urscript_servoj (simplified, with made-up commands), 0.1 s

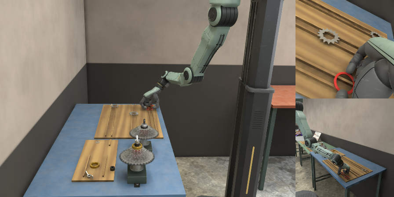R joints 61 27 55 39 -81 -71, 457 -392 16, -3 22 -97, 99 15 0, 23, tips 22 27 128, 22 85 130, 8 53 88, -13 49 79. Torso joints 752. Base. Camera 298 1452 678, 9 -95 -30, -99 -10 2
servoj([1.0639, 0.4677, 0.9611, 0.6874, -1.4205, -1.2455])
rq_move(204)
set_thumb([0.022, 0.027, 0.128])
set_index([0.022, 0.085, 0.130])
set_middle([0.008, 0.053, 0.088])
set_ring([-0.013, 0.049, 0.079])
set_torso([0.752])
set_base([0.000, 0.000, 0.0000])

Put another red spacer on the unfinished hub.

servoj([1.0638, 0.4681, 0.9599, 0.6876, -1.4199, -1.2458])
rq_move(213)
set_thumb([0.022, 0.030, 0.128])
set_index([0.022, 0.083, 0.129])
set_middle([0.008, 0.053, 0.084])
set_ring([-0.013, 0.049, 0.076])
